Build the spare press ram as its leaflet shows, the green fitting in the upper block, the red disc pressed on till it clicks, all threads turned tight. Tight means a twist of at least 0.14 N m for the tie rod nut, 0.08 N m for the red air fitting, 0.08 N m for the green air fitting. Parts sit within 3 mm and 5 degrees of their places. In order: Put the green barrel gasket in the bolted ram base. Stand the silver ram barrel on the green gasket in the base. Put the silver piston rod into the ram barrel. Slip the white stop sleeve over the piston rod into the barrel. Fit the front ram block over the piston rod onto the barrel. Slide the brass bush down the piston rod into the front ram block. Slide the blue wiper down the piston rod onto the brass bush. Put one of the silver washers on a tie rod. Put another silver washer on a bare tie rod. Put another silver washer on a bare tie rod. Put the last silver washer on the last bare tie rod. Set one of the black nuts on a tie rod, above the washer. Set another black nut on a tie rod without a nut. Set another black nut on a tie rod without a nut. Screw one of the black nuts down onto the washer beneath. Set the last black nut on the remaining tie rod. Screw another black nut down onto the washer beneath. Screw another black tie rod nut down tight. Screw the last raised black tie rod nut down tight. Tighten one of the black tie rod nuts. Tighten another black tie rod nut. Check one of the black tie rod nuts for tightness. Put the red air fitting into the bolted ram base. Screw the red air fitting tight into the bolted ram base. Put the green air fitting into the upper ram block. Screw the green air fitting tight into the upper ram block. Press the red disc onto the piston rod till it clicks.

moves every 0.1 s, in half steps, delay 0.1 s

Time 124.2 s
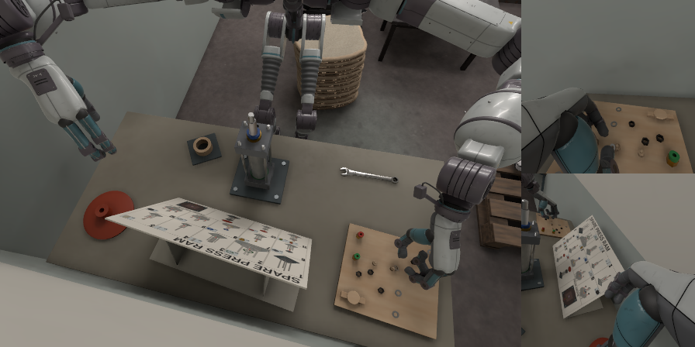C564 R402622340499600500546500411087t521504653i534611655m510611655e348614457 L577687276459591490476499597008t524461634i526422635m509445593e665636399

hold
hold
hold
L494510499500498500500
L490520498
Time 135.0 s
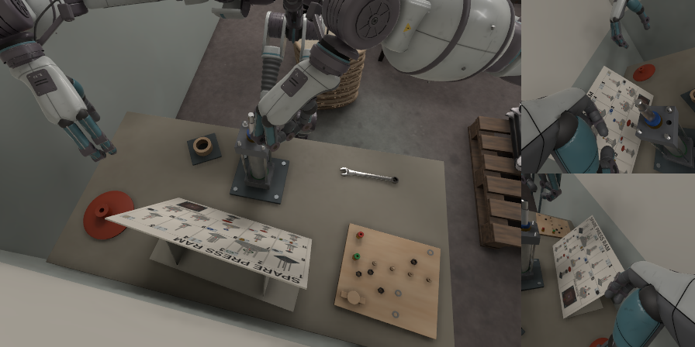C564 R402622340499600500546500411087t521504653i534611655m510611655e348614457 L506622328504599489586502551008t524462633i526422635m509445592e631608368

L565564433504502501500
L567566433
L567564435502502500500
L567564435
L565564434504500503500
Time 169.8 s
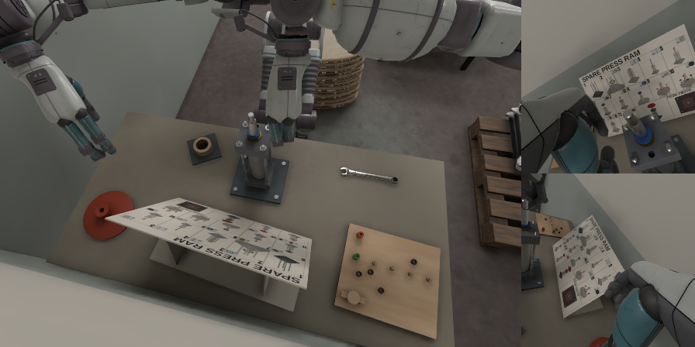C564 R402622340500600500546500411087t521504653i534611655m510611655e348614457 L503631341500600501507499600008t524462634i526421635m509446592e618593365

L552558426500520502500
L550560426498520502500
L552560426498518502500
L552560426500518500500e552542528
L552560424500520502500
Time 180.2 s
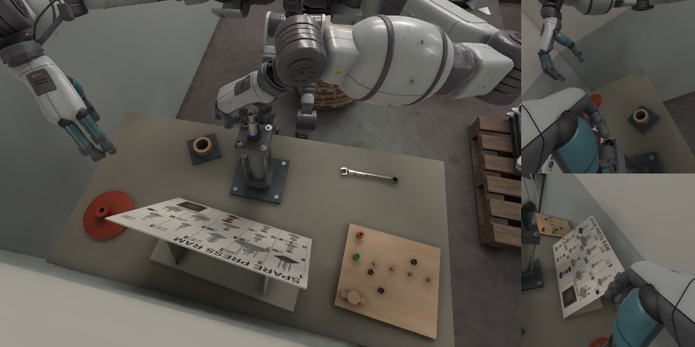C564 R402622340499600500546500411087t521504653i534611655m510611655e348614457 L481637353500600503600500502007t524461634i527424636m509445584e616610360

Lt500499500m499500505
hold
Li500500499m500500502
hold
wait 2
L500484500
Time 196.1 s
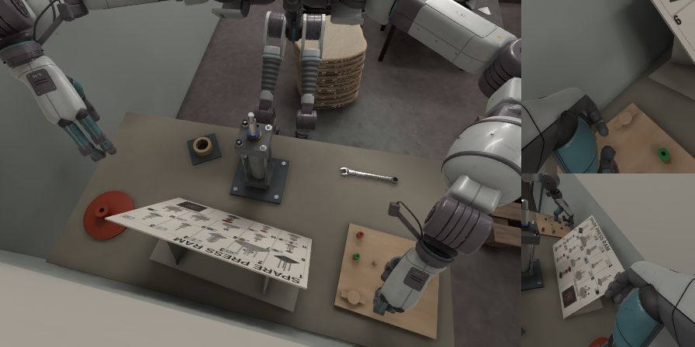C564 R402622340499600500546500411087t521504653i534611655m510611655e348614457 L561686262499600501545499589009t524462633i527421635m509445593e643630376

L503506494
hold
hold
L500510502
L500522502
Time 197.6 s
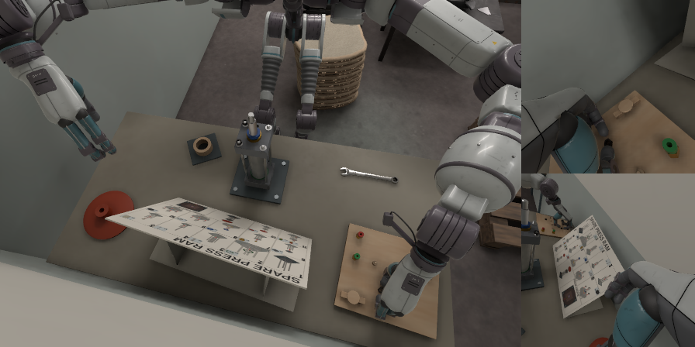C564 R402622340499600500546500411087t521504653i534611655m510611655e348614457 L563695261500600501541500591007t524461633i527422635m509445593e643634376

Lt500496500i501505500
Li501505500
Lt500497500i501505500
Lt500497500i500502500
Lt500500499i500501499m500500499
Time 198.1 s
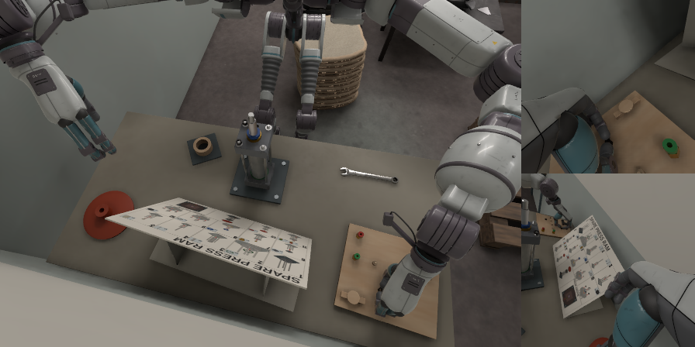C564 R402622340499600500546500411087t521504653i534611655m510611655e348614457 L563695261500600501541500591000t524456634i527429636m509445593e643634376

Lt500498498i500503498m500501496
hold
Lt501496498i501504498m500500496
Lm500500496
Lm500500496
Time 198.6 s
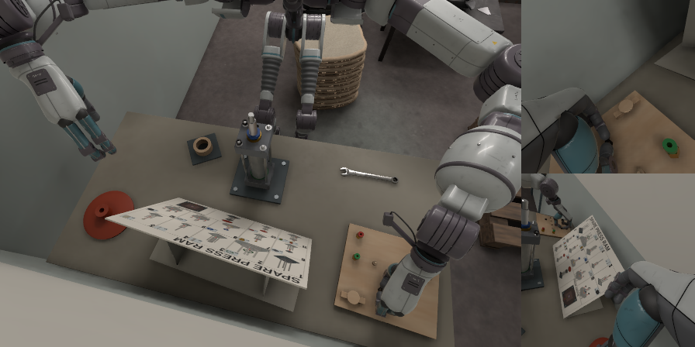C564 R402622340499600500546500411087t521504653i534611655m510611655e348614457 L563695261500600501541500591000t524457633i527429635m509446588e643634376

Lm500500496
hold
L500498500m500500497
L500488500
L497476504m500499498e504484503
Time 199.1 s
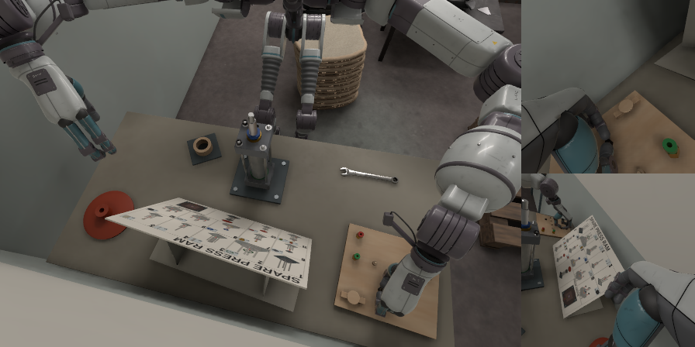C564 R402622340499600500546500411087t521504653i534611655m510611655e348614457 L563695261500600501541499591000t524457633i528429635m509446582e643634376

L492468511500496500500
L484464521500492500500
L469460539500488500500
L457452555500484500500
L447448568500480500500
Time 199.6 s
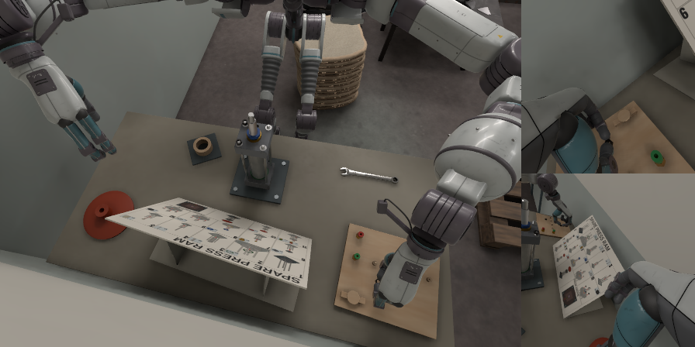C564 R402622340500600500546500411087t521504653i534611655m510611655e348614457 L559686267499600500535500594000t524457633i528429635m509445581e645630377

L444442573500478500500e504470503
L444442575500476500500e498468498
L444440575502476498500e491470492
L442444575502478498500e484472487
L442440573502478500500
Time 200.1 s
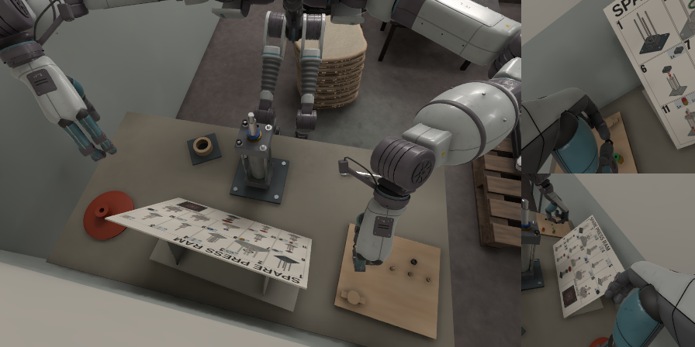C564 R402622340500600500546500411087t521504653i534611655m510611655e348614457 L545671286499600500515501599000t524457633i528429635m509445581e646623378

L444444575502476498500
L442442573502476498500
L440442572502478498500e457460470
L440442574502478498500
L442440575502476498500
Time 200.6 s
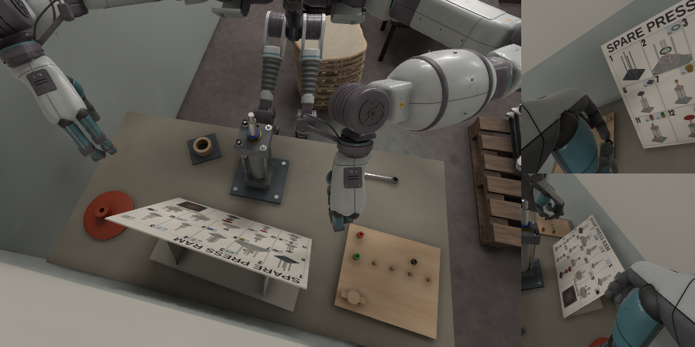C564 R402622340499600500546500411087t521504653i534611655m510611655e348614457 L530656305499600499495501600000t524457633i528429635m509445581e639616373

L442440575502476498500
L442442575502478498500e437454466
L442442575502478498500e434430474
L442440575502478498500e430396485
L441440577502478498500e426382495
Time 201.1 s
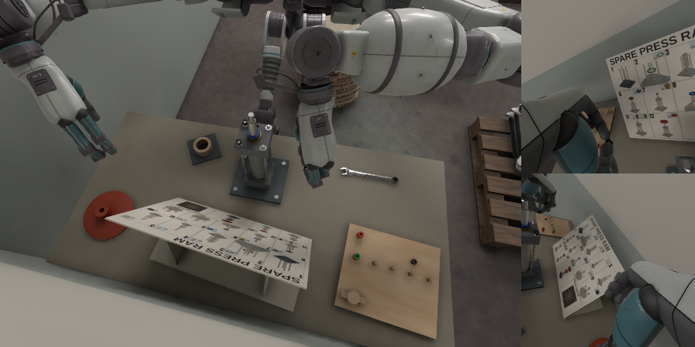C564 R402622340499600500546500411087t521504653i534611655m510611655e348614457 L516641325499600499474501597000t524457633i528429635m509445581e625603365

L439446578502476498500e422378502
L439458578502474498500e415406497
L439482576502476498500e413420498
L445506569504478499500e417436499
L458518551504484499500e437458499
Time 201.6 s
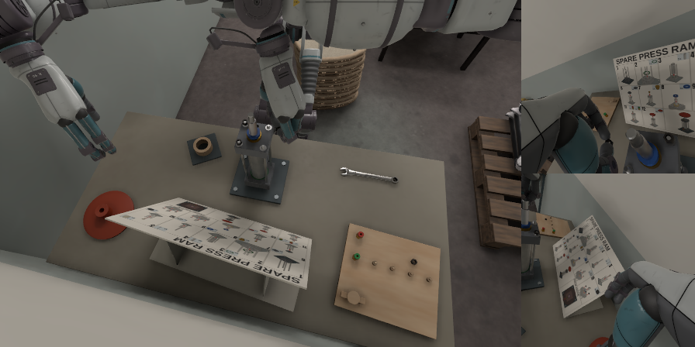C564 R402622340499600500546500411087t521504653i534611655m510611655e348614457 L501631345500600499454501589000t524457633i528429635m509445581e605578365

L474520532502490498500
L489514514
hold
hold
hold
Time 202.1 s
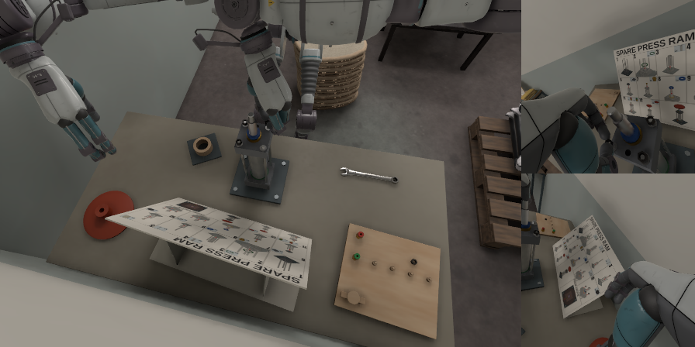C564 R402622340499600500546500411087t521504653i534611655m510611655e348614457 L497635351501600500448500586000t524457633i528429635m509445581e595572364

L500500500502500502500
L500502500499500504500
L502504498497500508500
L502506498
L502508500499500504500
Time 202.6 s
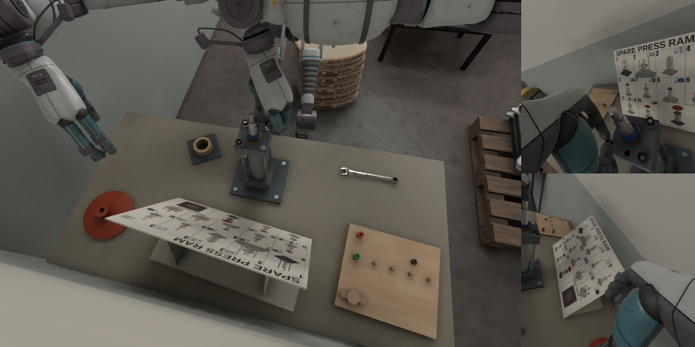C564 R402622340500600500546500411087t521504653i534611655m510611655e348614457 L497635351497600499448499586000t524457633i528429635m509445581e597573364

L500508500500500502500
L498508500
L500510500
L500510500
L500500500
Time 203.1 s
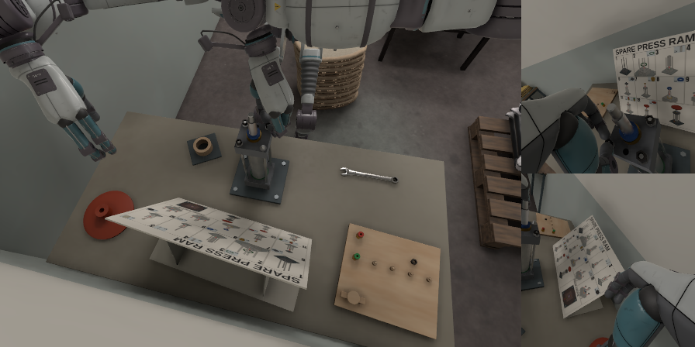C564 R402622340499600500546500411087t521504653i534611655m510611655e348614457 L497637351496600498448499586000t525457633i528429635m509445581e598575364

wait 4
Lt500497499
Lt500498499i500502499
Lt500501500i500499500
hold
hold
Lt500502500i500497500m500500502
Lt500502500i499496500m500501506
Lm500500507
Lm500500507
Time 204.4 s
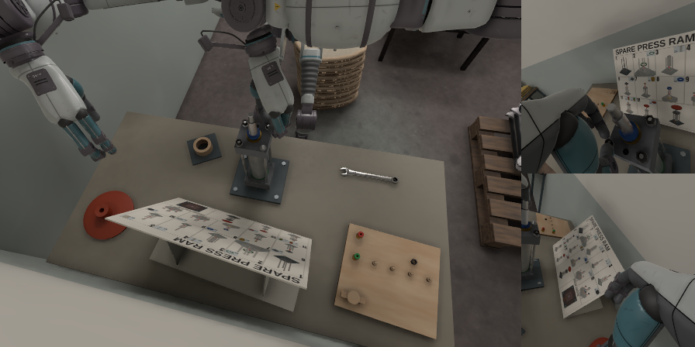C564 R402622340499600500546500411087t521504653i534611655m510611655e348614457 L497637351496600499448499586003t524459633i527426635m509445584e598575364

L496500491503500496500m500500506
L488502477503500492500
L499502484503500492500
L525502509
L531502528t500496499
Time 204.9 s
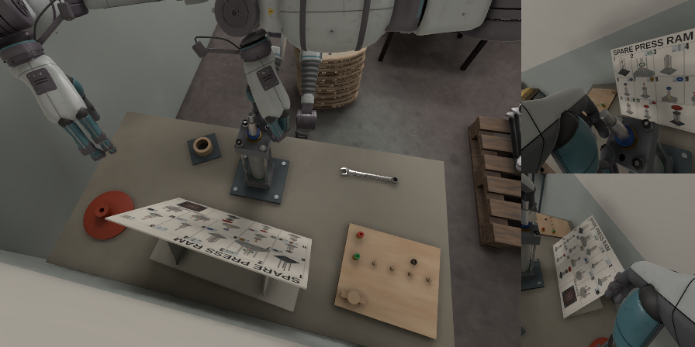C564 R402622341499600500546500411087t521504653i534611655m510611655e348614457 L495637348500600501448499586007t524462634i527424635m509446592e595575363

L512502535
L481502517e474490497
L455500490t499500500e457492492
L463500469t500501500e469500492
L490502464e494506497
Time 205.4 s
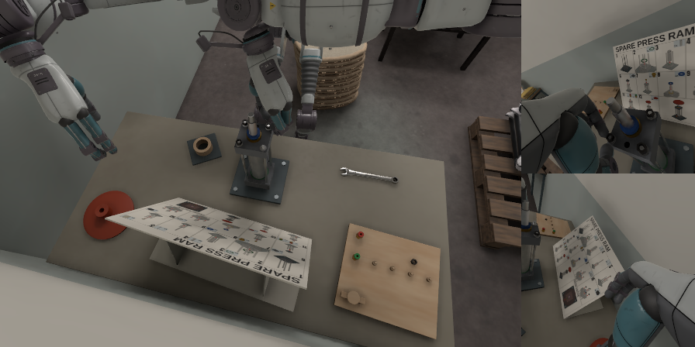C564 R403622340499600500546500411087t521504653i534611655m510611655e348614457 L496637352500600500448500585005t524458633i526422636m509446592e594574363

L524502482
L547500512
L537498533
L513502539t494497499
L481502517
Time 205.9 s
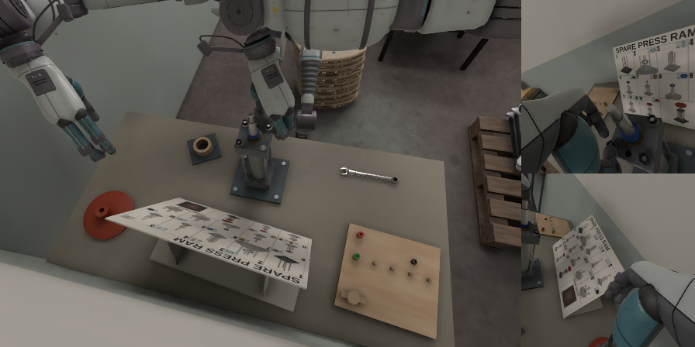C564 R402622341500600500546500411087t521504653i534611655m510611655e348614457 L499637351500600501448500586006t526461634i526424635m509446592e598575364

L455502488e459494491
L463502467e469498492
L490500464e496504497
L523500484e526506505
L547498512e543502512
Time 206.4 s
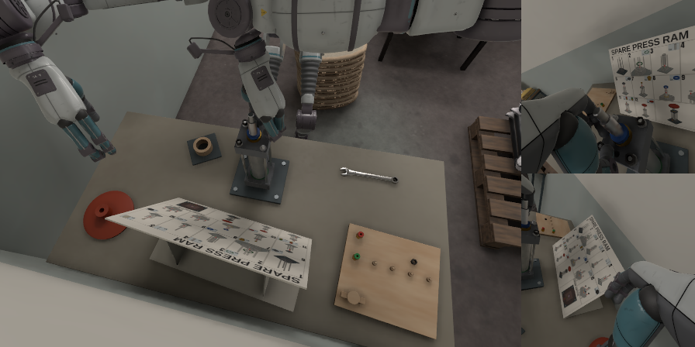C564 R402622340500600500546500411087t521504653i534611655m510611655e348614457 L493638348500600501448499586004t524459633i526424636m509446592e593574363

L537500531e531498510
L514502537e506496503
L481502517t498498499e474496495
L455502488t500499500e457496490
L463502469
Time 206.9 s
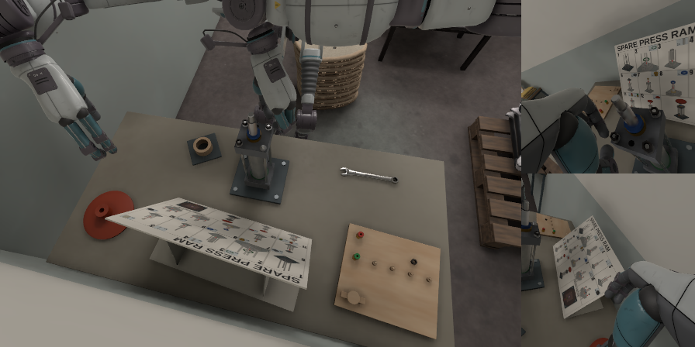C564 R403622341499600500546500411087t521504653i534611655m510611655e348614457 L498637354500600500448500586005t524460633i526424635m509446592e597574364

L490502464
L523500484
L545498512
L537498531500500500500
L514502537
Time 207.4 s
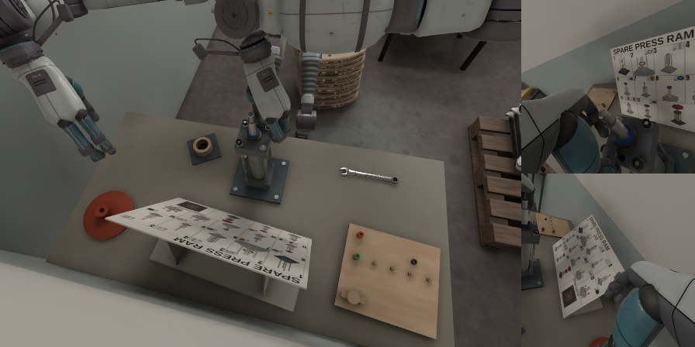C564 R402622340500600500546500411087t521504653i534611655m510611655e348614457 L496637349500600501448499586006t530462634i526424635m509446592e596575363

L481500517t497498499
L455500488t499500500e459492493
L463502469e470494495
L490502466t501500500
L523500484
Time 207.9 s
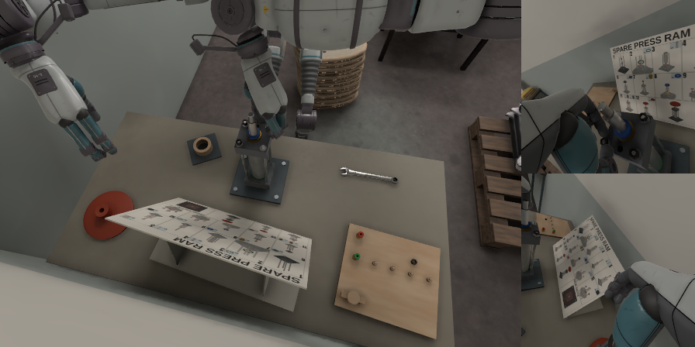C564 R402622340499600500546500411087t521504653i534611655m510611655e348614457 L493638350500600501448499585005t523459634i526423636m509446592e593574363

L547500511
L537500531
L514502537
L480500519t497498499
L455500488
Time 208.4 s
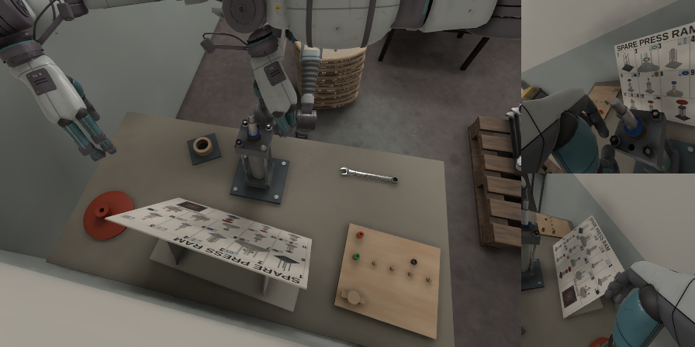C564 R403622341499600500546500411087t521504653i534611655m510611655e348614457 L499638353500600501448499585005t525460634i526424635m509446592e598575364

L463502469t500500499e469498492
L490502464t501500500
L523500484
L547500512
L535500531
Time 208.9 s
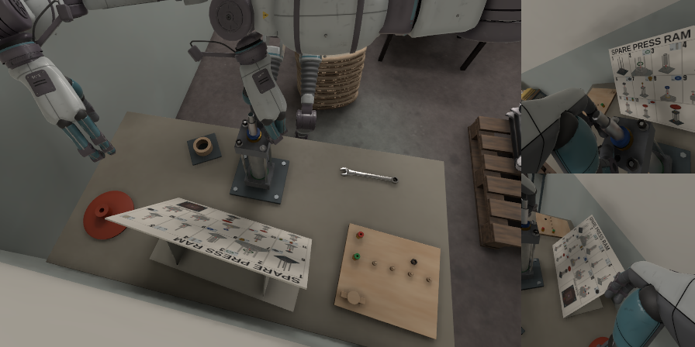C564 R402622340500600500546500411087t521504653i534611655m510611655e348614457 L495638348500600501448499585005t525460633i526424635m509446592e594575363

L512502537t494497499
L481500517t497498499
L455500488t499499500e459492493
L463502469e470494495
L490502464e498504498
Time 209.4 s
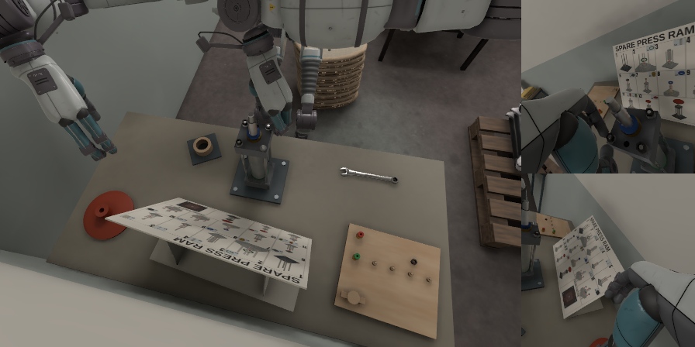C564 R403622340499600500546500411087t521504653i534611655m510611655e348614457 L496638352500600501448499585005t523459633i526422636m509446592e594574363

L524500482e528508503
L547500512e545504510
L537498533e535496510
L514502537t494497498
L481502517
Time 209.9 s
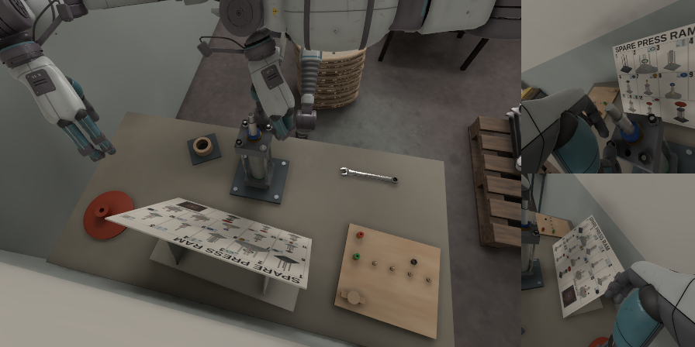C564 R402622340500600500546500411087t521504653i534611655m510611655e348614457 L499638351500600501448499586006t525461634i526424635m509446592e598574364

L455502488
L463502469
L490502464
L523500484
L545498512e547498512
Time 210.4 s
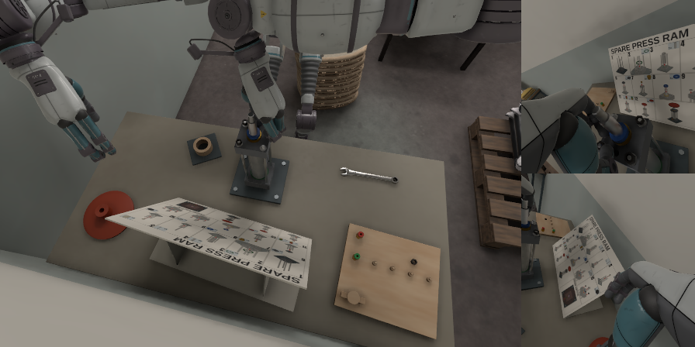C564 R402622340500600500546500411087t521504653i534611655m510611655e348614457 L493638349501600501448499585004t524459633i526424636m509446592e593575362

L537498529t499500500e534494512
L516500533e511492506
L498502522t498498500
L492502509t500499500
hold
